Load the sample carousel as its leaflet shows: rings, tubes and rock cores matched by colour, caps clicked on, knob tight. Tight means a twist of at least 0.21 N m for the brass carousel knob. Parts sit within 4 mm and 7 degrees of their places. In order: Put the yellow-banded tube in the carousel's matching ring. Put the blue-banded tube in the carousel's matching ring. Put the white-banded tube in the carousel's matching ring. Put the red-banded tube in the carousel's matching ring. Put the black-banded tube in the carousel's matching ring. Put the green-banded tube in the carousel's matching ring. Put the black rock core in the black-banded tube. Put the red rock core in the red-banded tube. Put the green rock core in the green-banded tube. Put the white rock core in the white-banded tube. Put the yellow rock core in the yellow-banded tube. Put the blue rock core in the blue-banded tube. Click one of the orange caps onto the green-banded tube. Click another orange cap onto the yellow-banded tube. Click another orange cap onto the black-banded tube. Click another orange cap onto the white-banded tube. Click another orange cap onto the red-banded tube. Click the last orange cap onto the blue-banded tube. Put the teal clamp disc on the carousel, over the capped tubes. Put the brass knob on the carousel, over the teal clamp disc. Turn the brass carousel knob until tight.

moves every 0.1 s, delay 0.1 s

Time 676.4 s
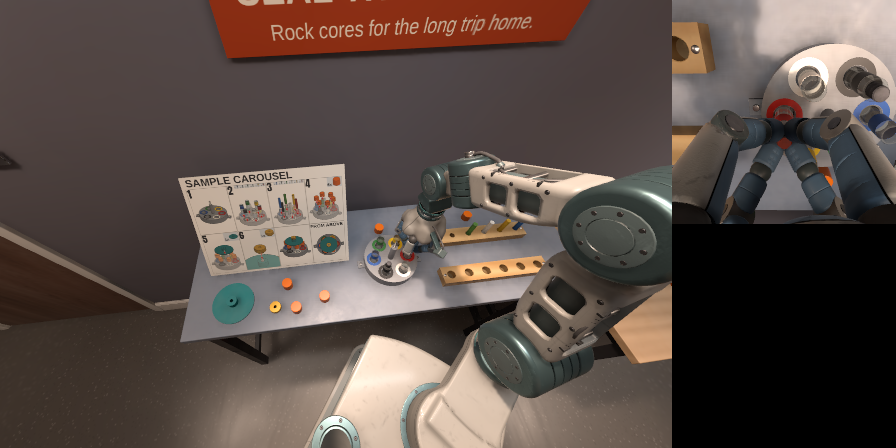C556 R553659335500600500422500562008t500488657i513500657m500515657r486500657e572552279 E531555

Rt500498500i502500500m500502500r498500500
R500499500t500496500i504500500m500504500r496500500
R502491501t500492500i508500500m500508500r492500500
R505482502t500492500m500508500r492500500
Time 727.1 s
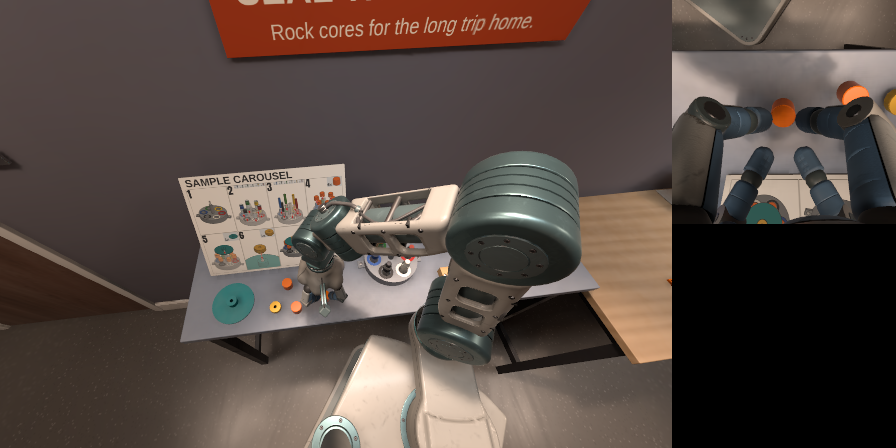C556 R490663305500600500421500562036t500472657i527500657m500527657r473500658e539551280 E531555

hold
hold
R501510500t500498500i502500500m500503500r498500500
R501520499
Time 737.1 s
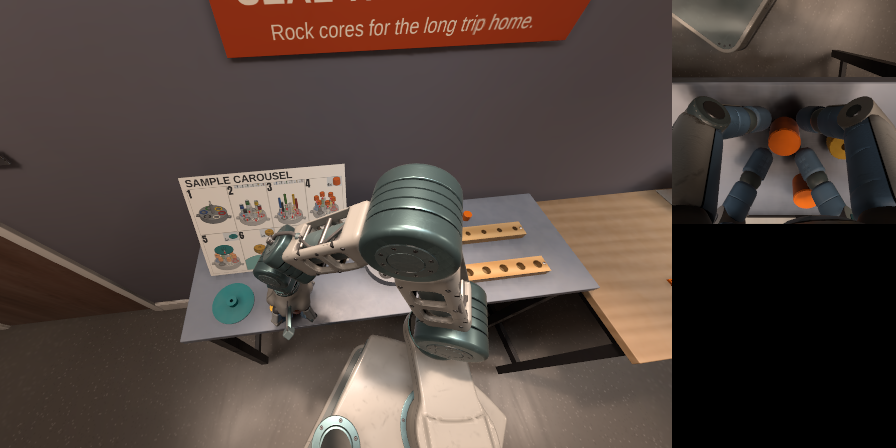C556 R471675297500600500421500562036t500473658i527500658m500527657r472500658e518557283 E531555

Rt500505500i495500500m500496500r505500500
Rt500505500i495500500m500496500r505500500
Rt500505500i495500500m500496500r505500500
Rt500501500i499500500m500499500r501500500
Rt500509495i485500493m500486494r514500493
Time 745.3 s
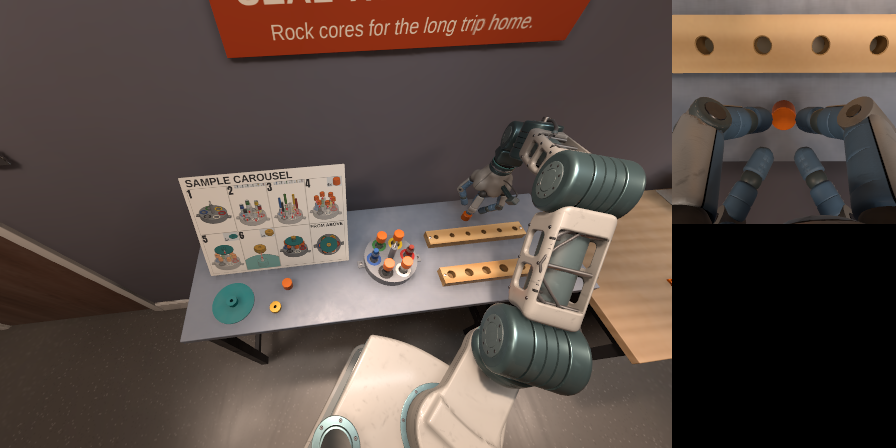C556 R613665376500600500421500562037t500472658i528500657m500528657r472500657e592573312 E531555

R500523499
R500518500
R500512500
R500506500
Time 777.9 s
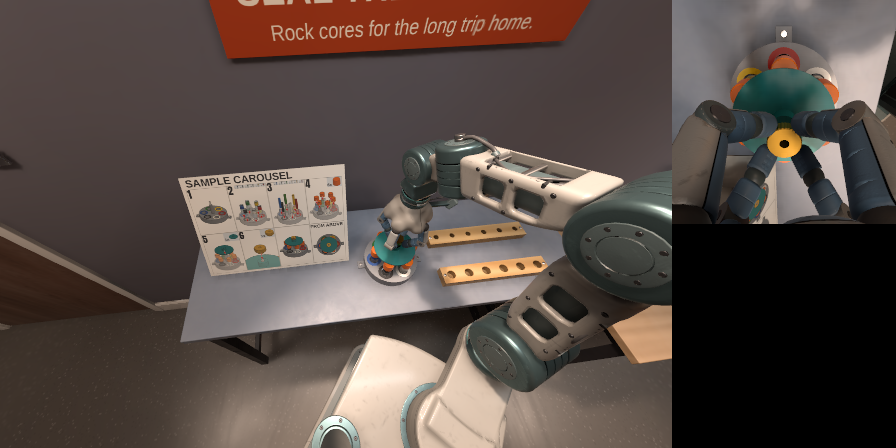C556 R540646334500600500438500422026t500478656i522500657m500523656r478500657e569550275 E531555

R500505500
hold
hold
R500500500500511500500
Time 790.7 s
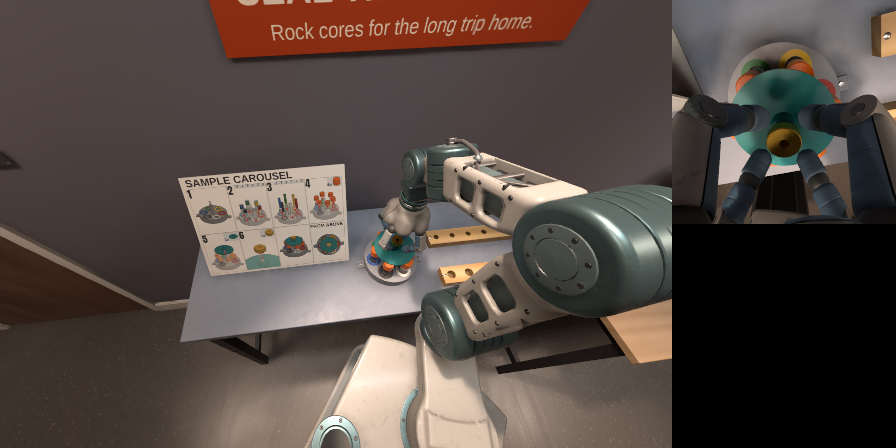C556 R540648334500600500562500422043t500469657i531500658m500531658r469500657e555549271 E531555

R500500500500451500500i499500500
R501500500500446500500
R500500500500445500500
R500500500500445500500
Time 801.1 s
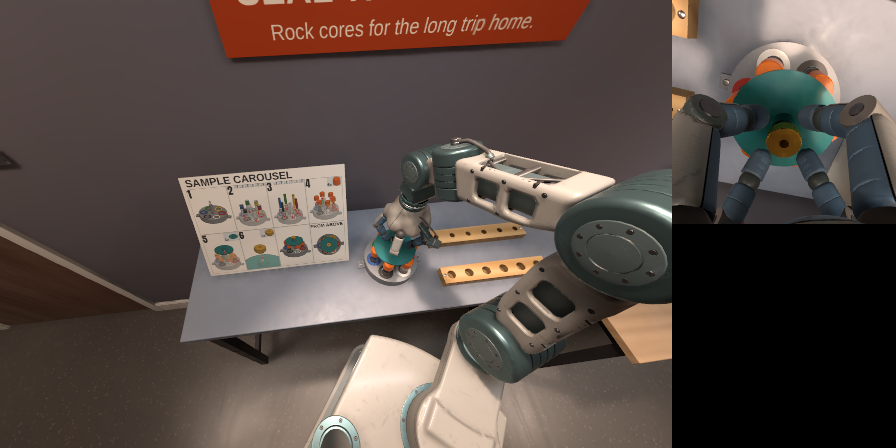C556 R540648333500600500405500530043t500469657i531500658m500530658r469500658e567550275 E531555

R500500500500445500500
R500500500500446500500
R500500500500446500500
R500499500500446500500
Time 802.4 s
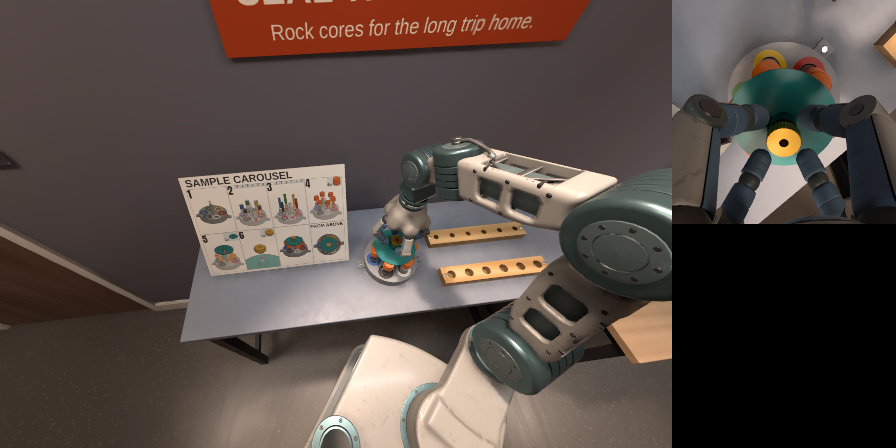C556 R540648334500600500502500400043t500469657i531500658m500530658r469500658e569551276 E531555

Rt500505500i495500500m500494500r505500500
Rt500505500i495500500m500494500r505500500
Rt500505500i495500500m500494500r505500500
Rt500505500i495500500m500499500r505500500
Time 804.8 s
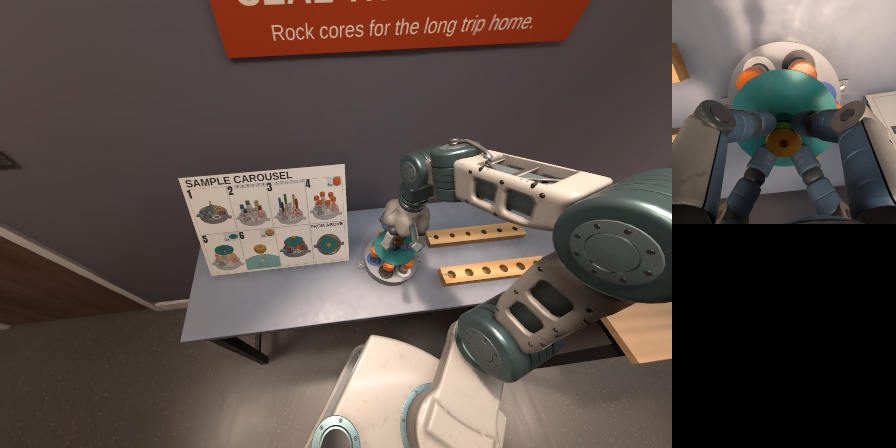C556 R540649334500600500440500580026t500477657i522500657m500522657r477500657e567550275 E531555

R501500500500557500500
R500500500499557500500
R500500499500556500500
R500500499500556500500
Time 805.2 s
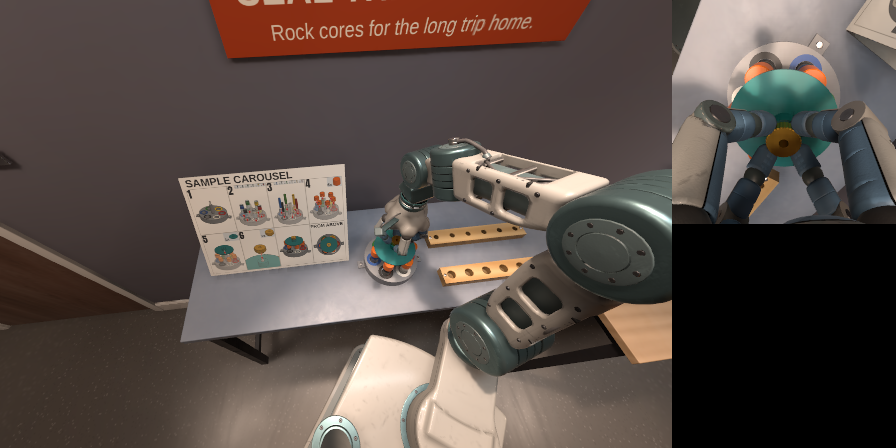C556 R540649334500600500519500598026t500477657i523500657m500522657r477500657e565549275 E531555

R500500499500557500500
R500500500500557500500
R500500500500556500500
R500500500500556500500
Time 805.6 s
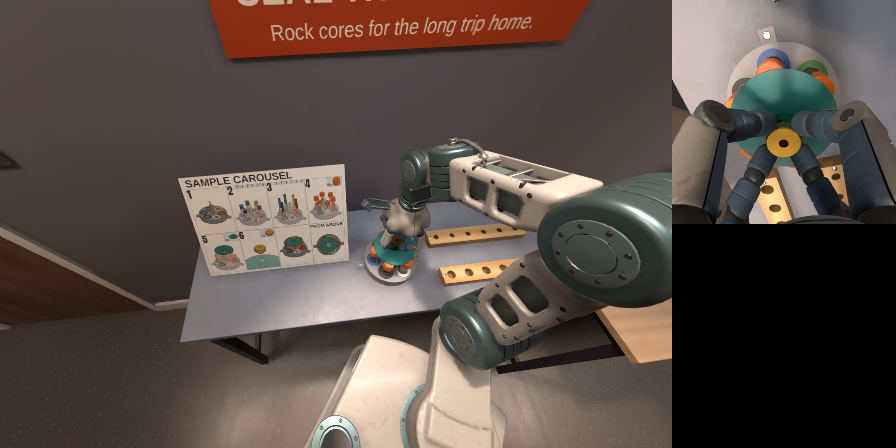C556 R540649334500600500585500552026t500477657i522500657m500522657r477500657e562549274 E531555

R500500499500557500500e495500497
R500500499500557500500
R500500500500556500500
R500500500500556500500
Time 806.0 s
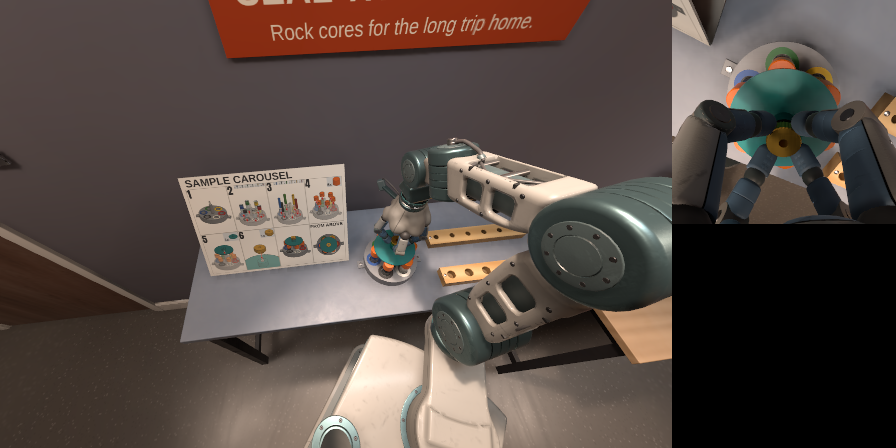C556 R540649333500600500596500472026t500477657i523500657m500522657r477500657e559549273 E531555

R500500500500553500500
R500500500500534500500
hold
hold
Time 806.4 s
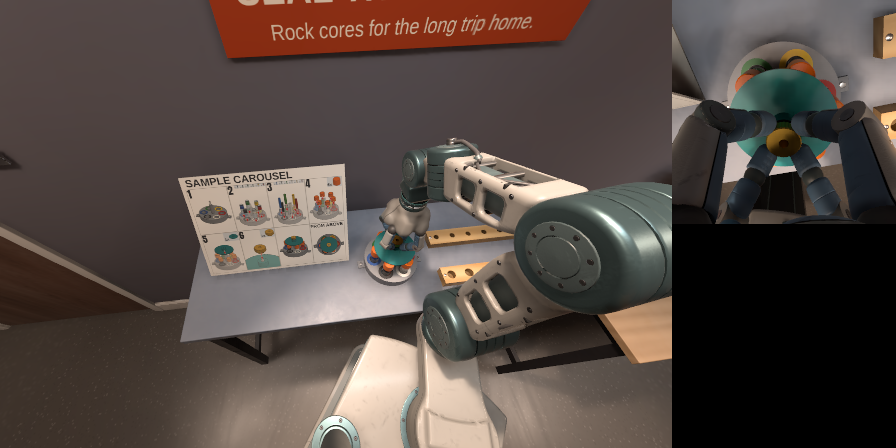C556 R541649334500600500563500422026t500477657i522500657m500522657r477500657e555549272 E531555

hold
R500500500500500500500t500507497i489500495m500489495r510500495
Rt500499500i499500500m500499500r499500500
Rt500498500i502500500m500502500r498500500
Rt500496500i504500500m500504500r496500500
Rt500494500i506500500m500507500r494500500
Rt500494500i506500500m500507499
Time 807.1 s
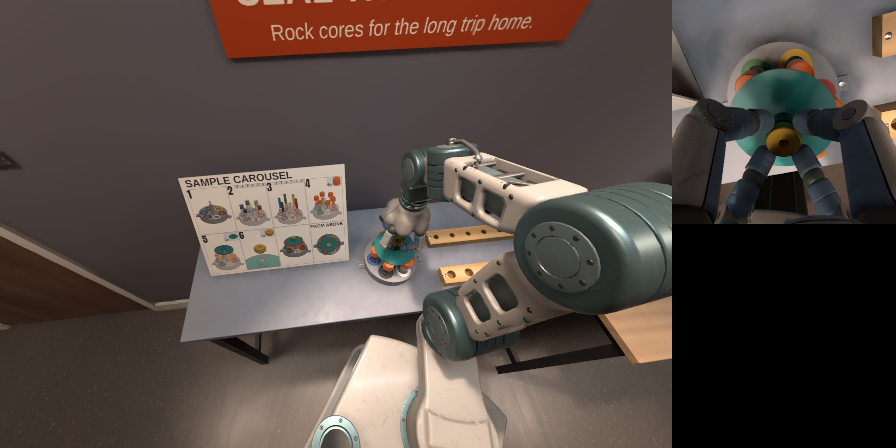C556 R540649334500600500563500422031t500474657i525500658m500525658r475500657e555549272 E531555

Rt500497500m500505500
Ri502500500m500502500
R500500500500488500500
R500500500500467500500
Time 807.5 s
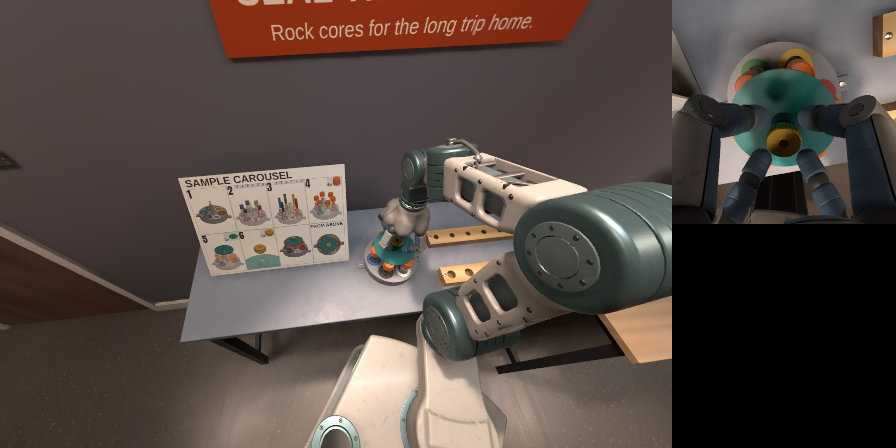C556 R540649334500600500563500422043t500469657i530500658m500531658r470500657e555549272 E531555

R500500500501451500500
R500500500500446500500
R500500500500446500500
R500500500500445500500
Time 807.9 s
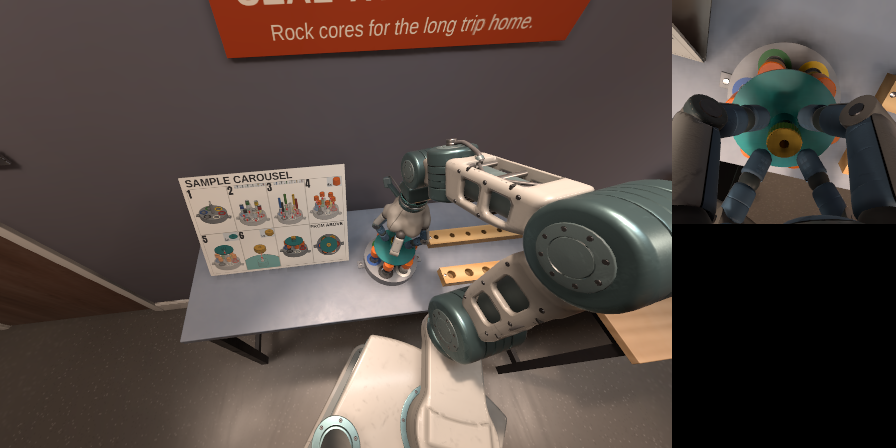C556 R540649334500600500596500473043t500469657i530500658m500531658r469500657e558549273 E531555

R501499500500445500500
R501499500500446500500
R500500500500446500500
R500500500500445500500
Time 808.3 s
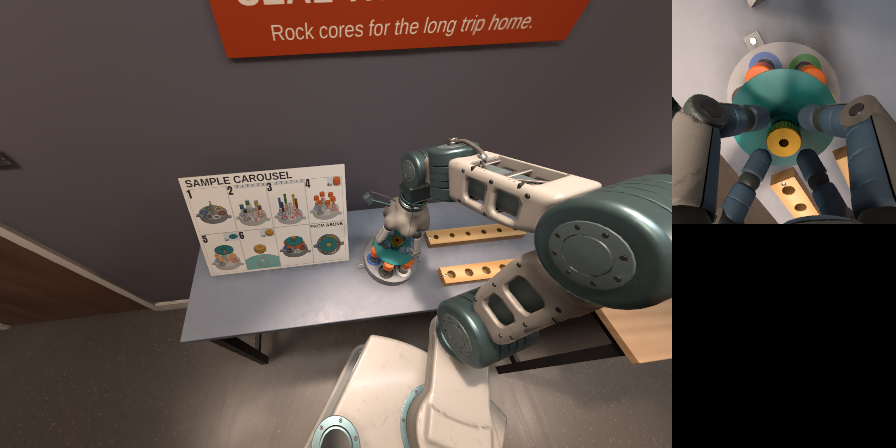C556 R541649334500600500586500550043t500469657i530500658m500531658r469500657e562549274 E531555

R500500500500445500500
R500500500500446500500
R500500500500446500500
R500500500500445500500
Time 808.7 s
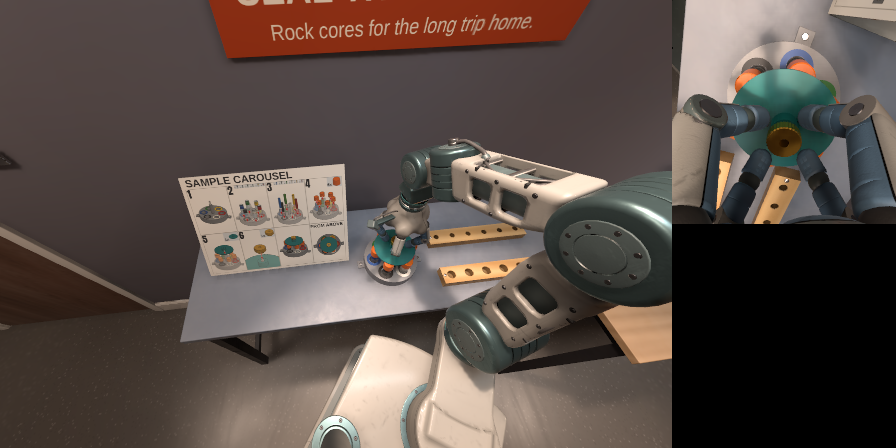C556 R540649334500600500524500597043t500469657i530500658m500531658r469500657e564549274 E531555

R500500500499445500500
R500500500499446500500
R500499500500446500500
R500500499500446500500
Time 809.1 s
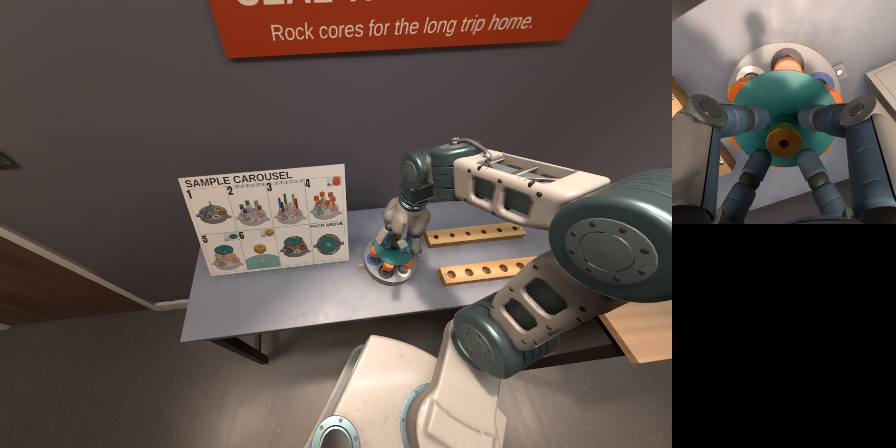C556 R540649334500600500446500584043t500469657i530500658m500531658r469500657e566550275 E531555

R500500499500445500500
R500500500500445500500
R501499500501446500500
R500500500500446500500
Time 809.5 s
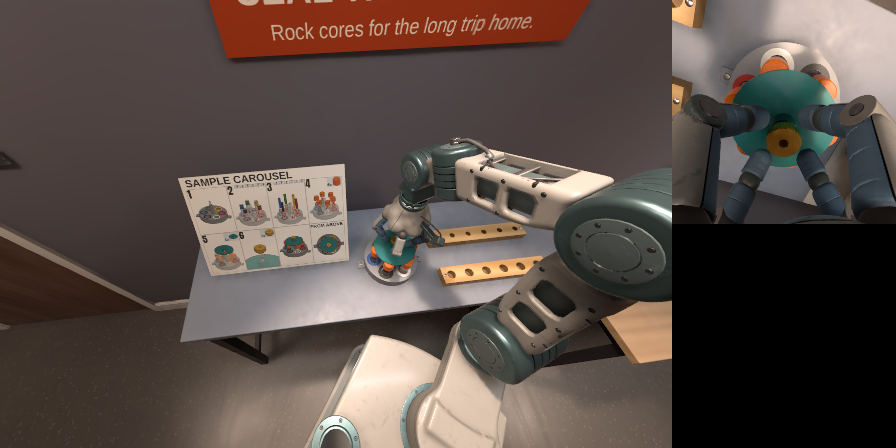C556 R540649333500600500402500520043t500469657i530500658m500531658r469500657e568550276 E531555

R500500500500445500500
R500500500500445500500
R500499500500446500500
R500500500500446500500
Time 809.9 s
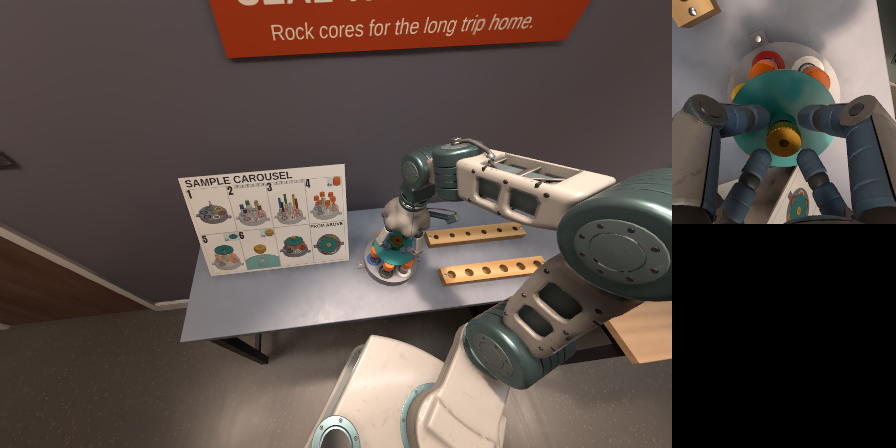C556 R540649333500600500418500443043t500469657i530500658m500531658r469500657e569550276 E531555

R500500500501445500500
R500500500501445500500
R500499500500458500500
R500500500500479500500
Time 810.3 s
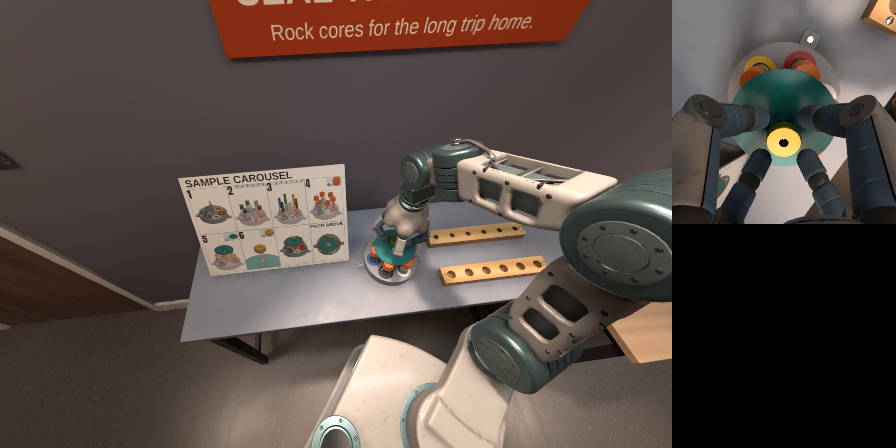C556 R540648334500600500484500401043t500469657i530500658m500531658r469500657e569551276 E531555

hold
hold
hold
Rt500504500i495500500m500494500r505500500
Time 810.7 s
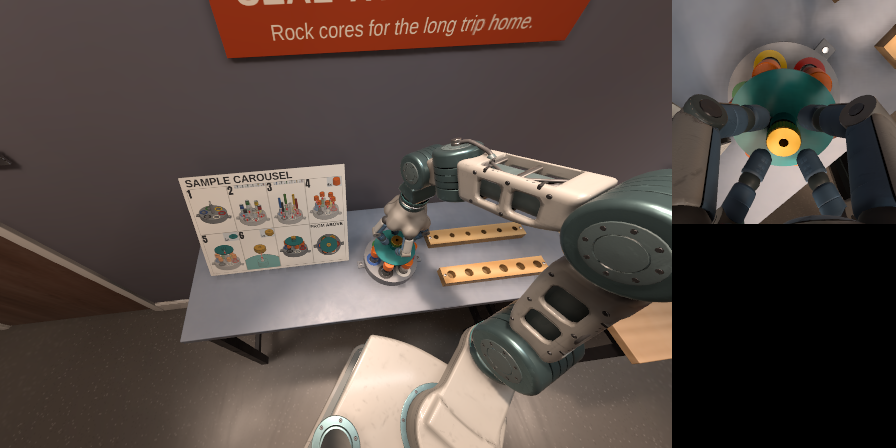C556 R540648334500600500503500400043t500469657i530500658m500531658r469500657e570551276 E531555

hold
Rt500504500i495500500m500494500r505500500
Rt500504500i495500500m500494500r505500500
Rt500504500i495500500m500494500r505500500
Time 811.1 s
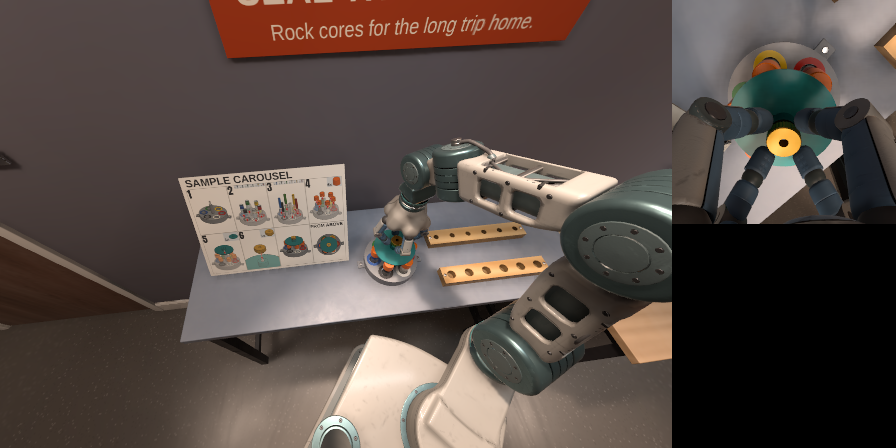C556 R540648334500600500503500400033t500474657i526500658m500525658r474500657e570551276 E531555

Rt500504501i495500500m500494500r505500500
Rt500499500i498500499m500498499r501500499
Rt500507497i487500494m500486493r513500494
Rt500515491i475500486m500474485r525500486
Rt500521488i468500480m500467479r532500480
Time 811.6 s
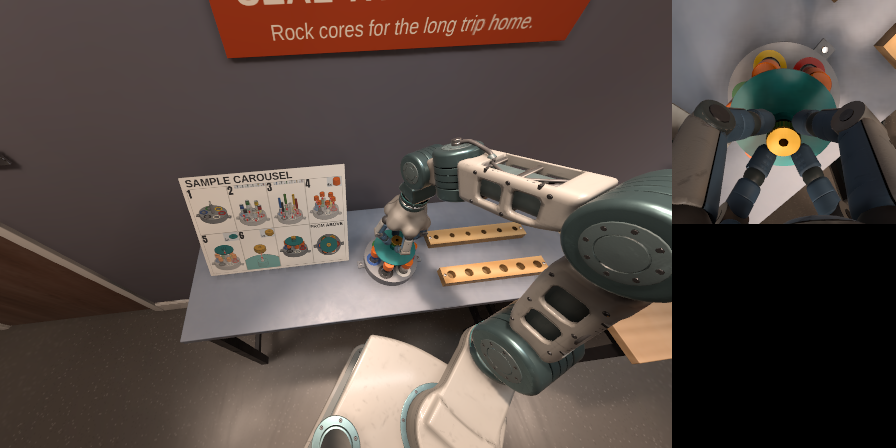C556 R540648333500600500503500400028t500476657i523500658m500523658r477500658e570551276 E531555

R500500500500506500500r531500481
R500499500500516500500t500519490
R500499500500530500500
R500499500500544500500
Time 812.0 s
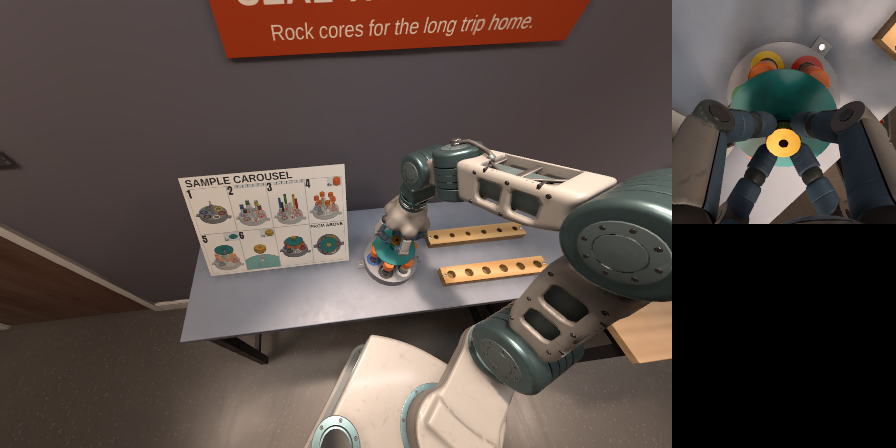C556 R540649333500600500492500400025t500478656i522500657m500521657r478500657e569551276 E531555

R500499500500552500500
R500499500500554500500
R500499500500554500500
R500499500500555500500
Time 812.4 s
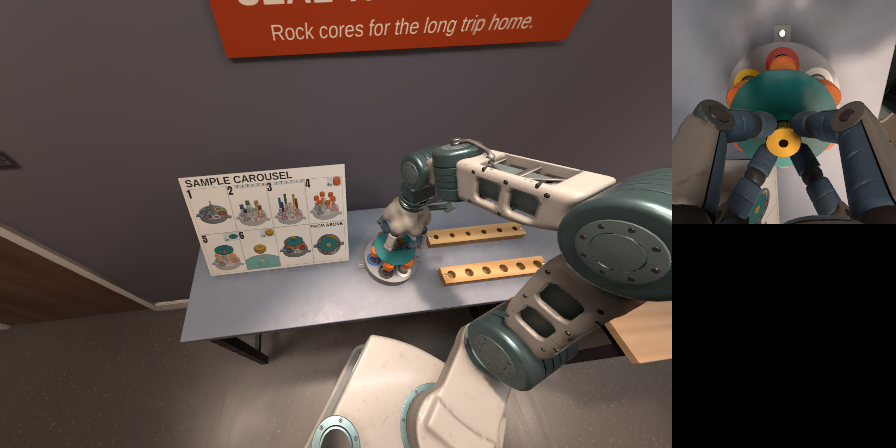C556 R540649333500600500429500429025t500478656i522500657m500521657r478500657e569550276 E531555

R501499500500555500500
R501499500500554500500e501500500
R500499500500554500500
R501499500500555500500
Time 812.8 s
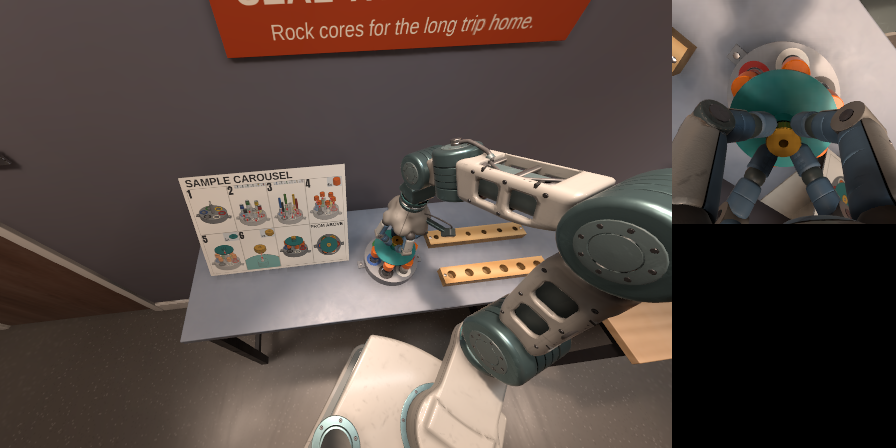C556 R541649333500600500400500502025t500478656i522500657m500521657r478500657e568550276 E531555

R500500500500555500500
R501500500500555500500
R501499500499554500500
R501499500499554500500
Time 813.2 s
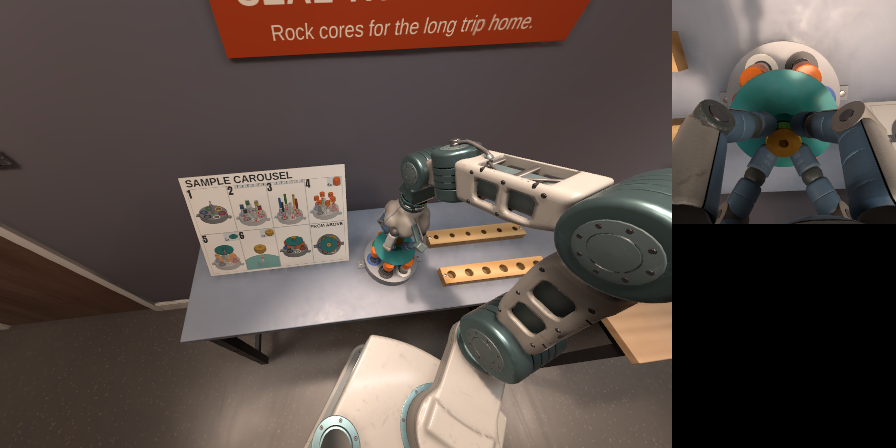C556 R540649334500600501432499573024t500478656i522500657m500521657r478500657e567550275 E531555

R500500499500555500500
R500500499500555500500
R500499499500554500500
R500500499500554500500
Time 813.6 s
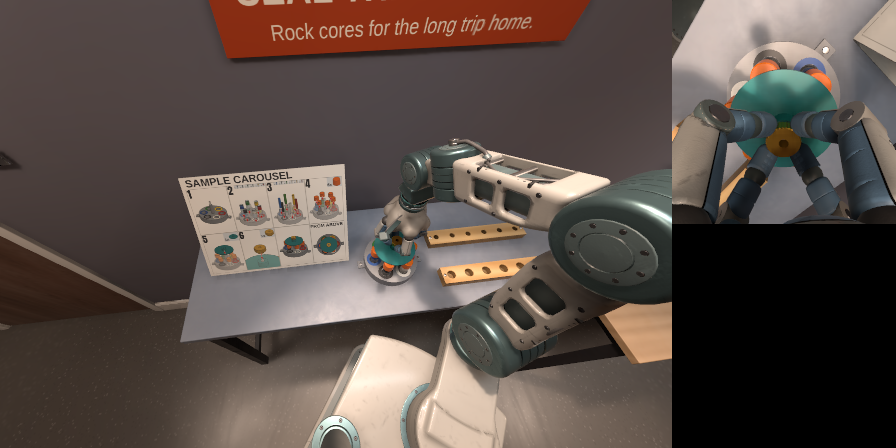C556 R540649334500600500506500600025t500478656i522500657m500521657r478500657e565549275 E531555

R500500499500555500500
R500500499500555500500
R500500499500554500500
R500500500500554500500
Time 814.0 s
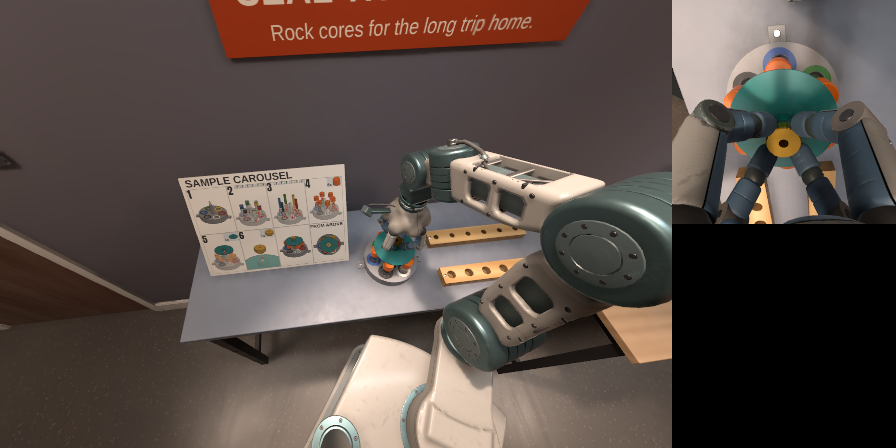C556 R540649334500600501576500565024t500478656i522500657m500521657r478500657e563549274 E531555

R500500500500555501500
R500500500500555501500e496500498
R500500500500555500500
R500500500500556500500
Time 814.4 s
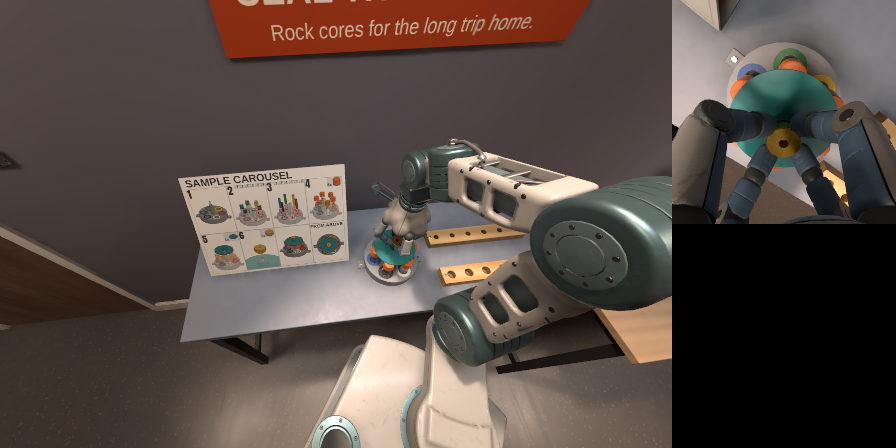C556 R540649334500600500600500493025t500478656i522500657m500522657r478500657e560549273 E531555

R500500500500545500500
R500500500500524500500
hold
hold
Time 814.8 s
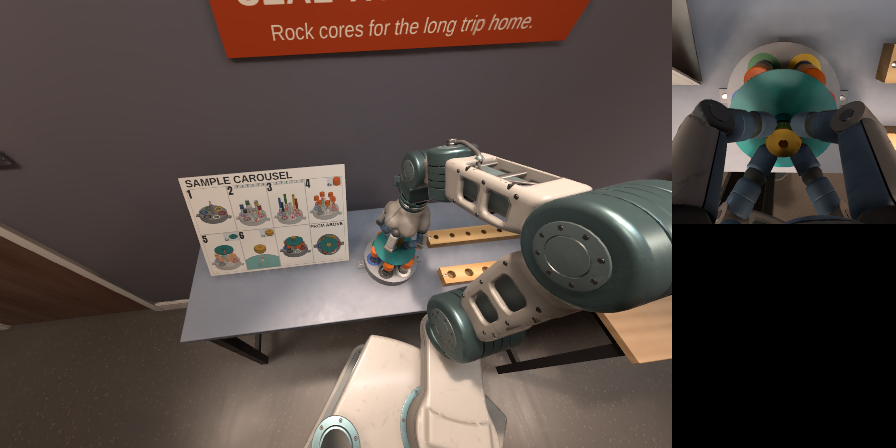C556 R540649334500600500579500438024t500478656i521500657m500521657r478500657e557549272 E531555

Rt500514493i476500487m500475486r524500487
Rt500505498i492500496m500491496r508500496
Rt500499500i501500500m500501500r499500500
Rt500497500i503500500m500503500r497500500
Rt500495500i505500500m500505500r495500500
Rt500493501i507500500m500508500r494500500
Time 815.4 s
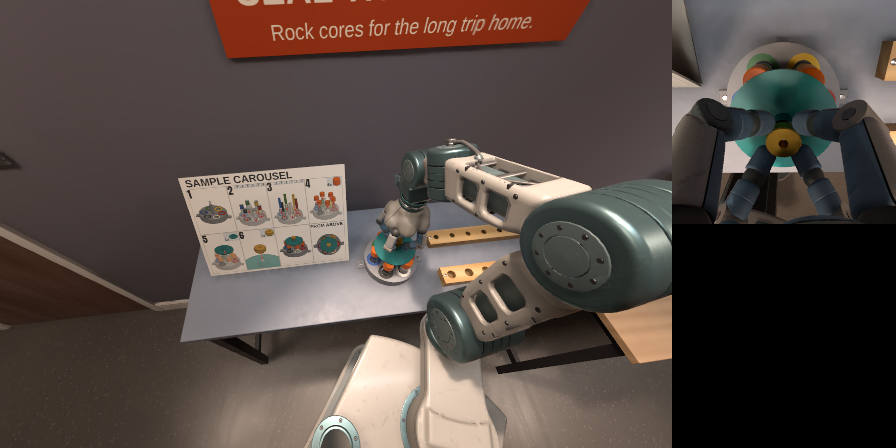C556 R540649334500600500578500438030t500475656i524500657m500524658r475500657e557549272 E531555

Rt500495501
Rt500498501m500504500
R500500499500496500500
R500500499500479500500
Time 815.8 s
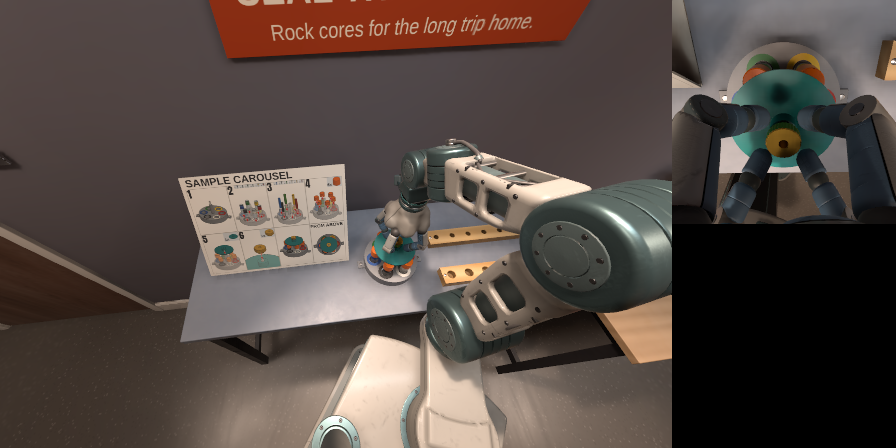C556 R540649334500600500578500438042t500470657i530500657m500531658r470500657e557549272 E531555

R500500500500460500500
R500499501500449500500
R500499500500447500500
R500499500500448500500t500499500
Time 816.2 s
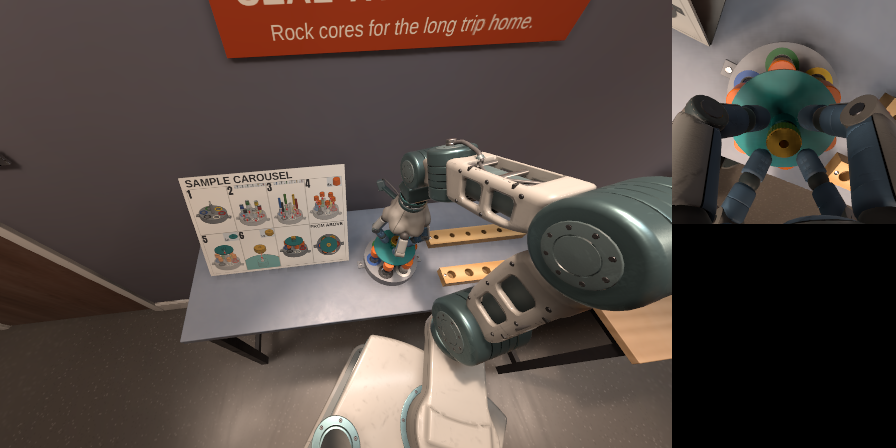C556 R540649334500600500600500492042t500470657i531500657m500531658r470500657e559549273 E531555

R500500500500448500500
R500500500500448500500
R500500500500448500500
R501499500500448500500
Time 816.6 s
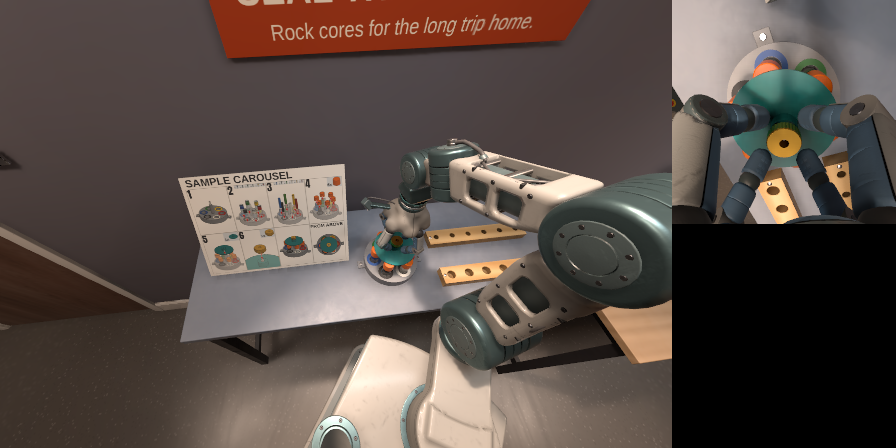C556 R540649334500600500577500563043t500469657i531500657m500531658r470500657e562549274 E531555

R501500500499451500500
R500500500499469500500
R499500500500488500500
hold
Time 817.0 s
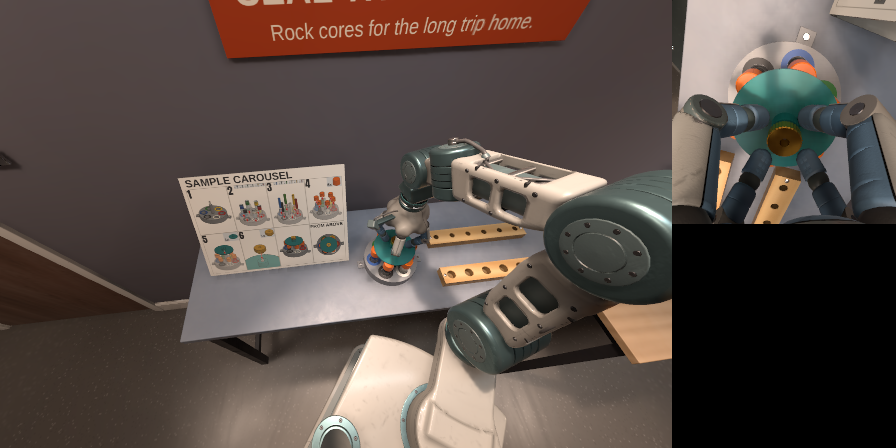C556 R540649334500600500531500595043t500469657i531500657m500531658r470500657e564549275 E531555

hold
Rt500505500i496500500m500495500r504500500
hold
Ri496500500m500495500r504500500
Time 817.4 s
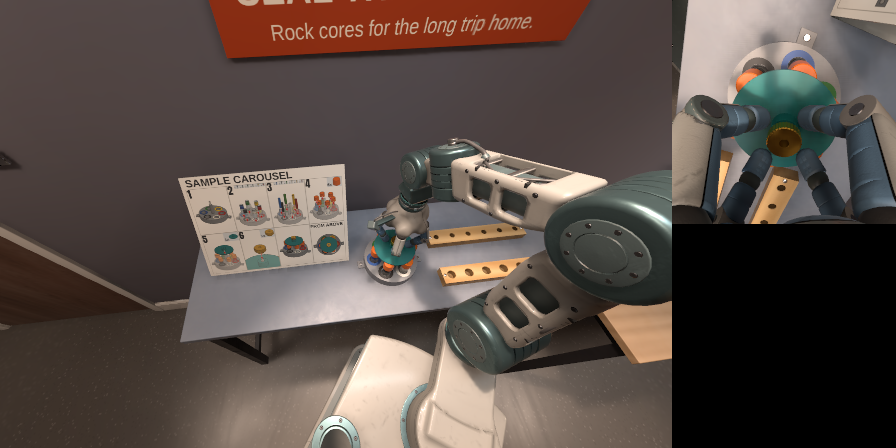C556 R540649333500600500531500595038t500471657i529500657m500529658r471500657e564549275 E531555

Rt500505500i496500500m500495500r504500500
Rt500505500i496500500m500495500r504500500
Rt500505500i496500500m500495500r504500500
Rt500499500i496500500m500500499r505500500
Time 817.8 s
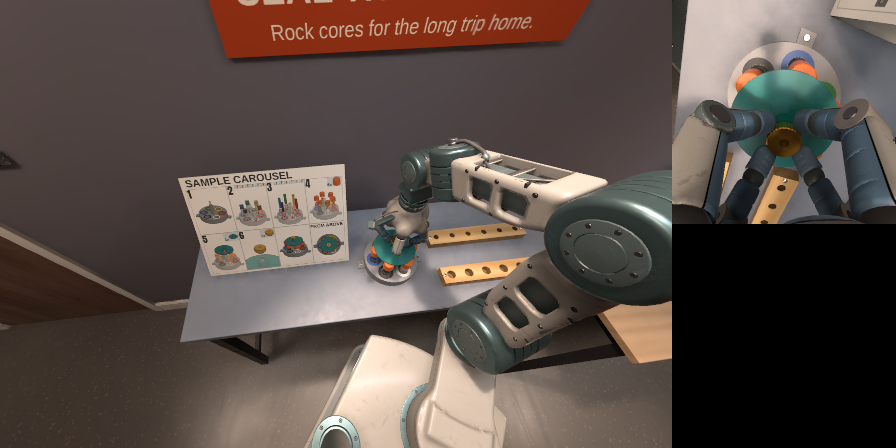C556 R540649334500600500531500595028t500477658i524500657m500524658r476500657e564549275 E531555

Rt500504498i495500498m500493497r505500498
Rt500512494i483500492m500481491r517500492
Rt500520489i473500484m500470483r528500483
R500500500500502500500t500522488i469500481m500467480r531500481
R500499500500509500500t500521489i470500482
R500499500500518500500
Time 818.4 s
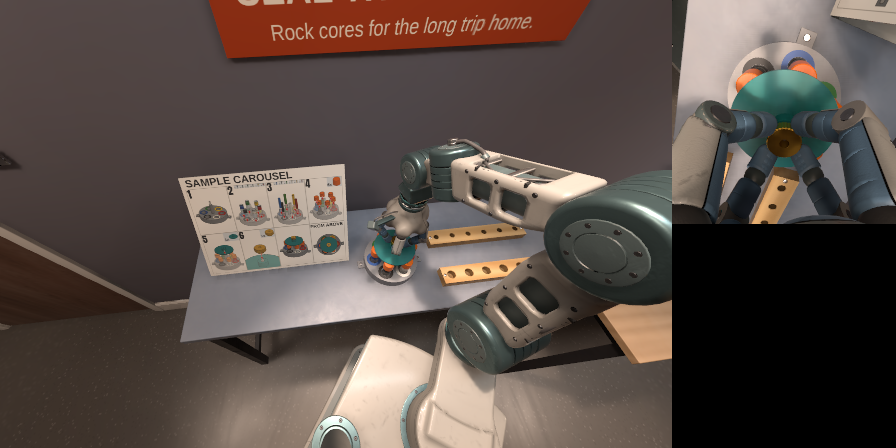C556 R540649333500600500532500595025t500478656i522500657m500522657r478500657e564549275 E531555

R500499500500528500500m500468481
R501500500500537500500
R501500500500541500500e499500499
R500500500500542500500
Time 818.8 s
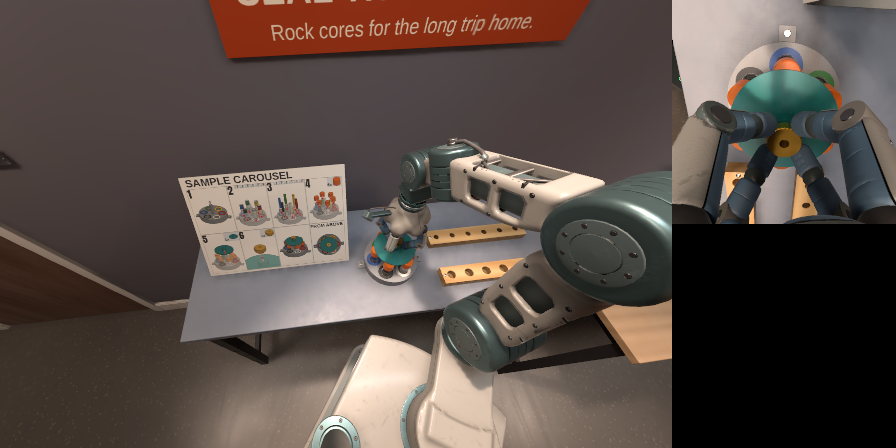C556 R540649333500600500564500577024t500479656i522500657m500522657r478500657e563549274 E531555

R501500500500542500500
R501500500500540500500
R501500500500526500500
R501500500500511500500
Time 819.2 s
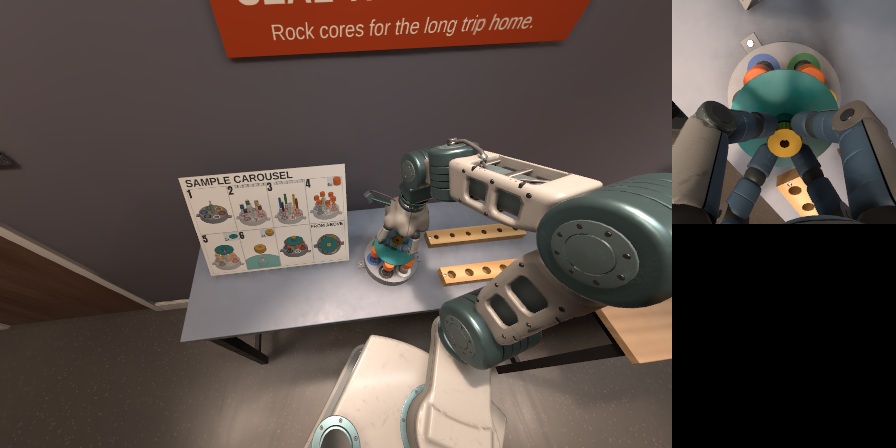C556 R540649333500600500595500530024t500479656i522500657m500522657r478500656e562549274 E531555

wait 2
Rt500515493i477500487m500475486r523500488
Rt500505498i492500496m500491496r508500496
Rt500499500i501500500m500501500r499500500
Rt500497500i503500500m500503500r497500500
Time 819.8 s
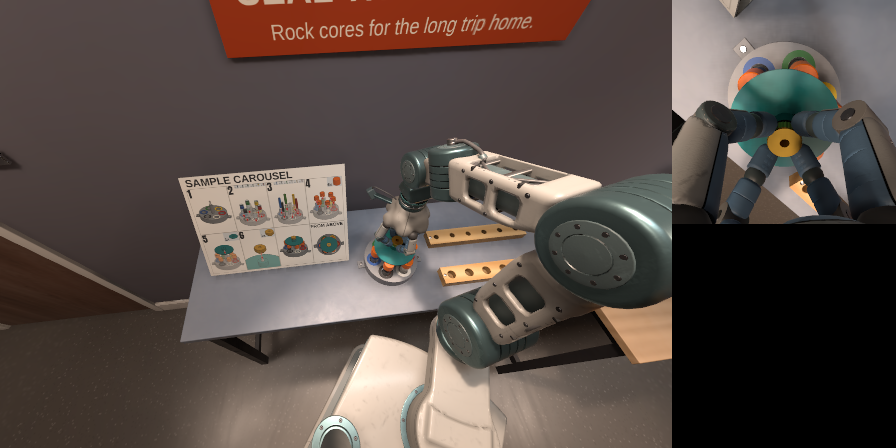C556 R540649333500600500598500522026t500478657i523500657m500523658r478500657e561549274 E531555

Rt500496500i505500500m500505500r495500500
Rt500494500i506500500m500508500r493500500
Rt500493500i506500500m500506500
Rt500496501i503500501m500503500
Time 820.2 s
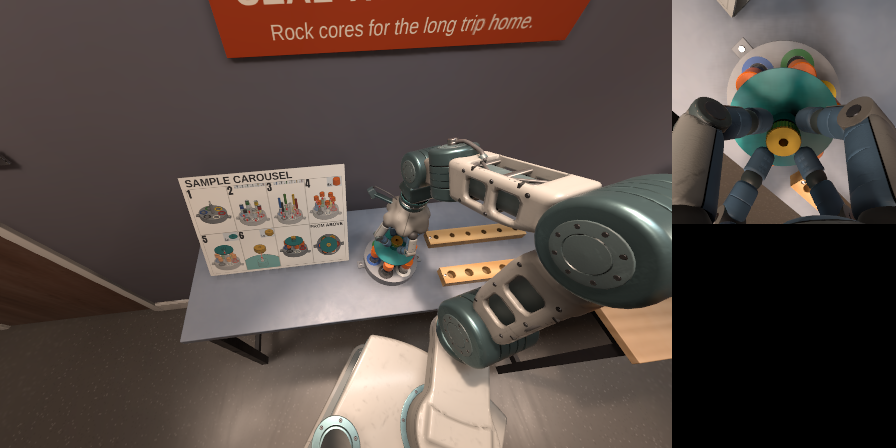C556 R541649333500600500598500520038t500472657i529500657m500529658r472500657e561549274 E531555

hold
hold
R499499500
R500491500
R501480499
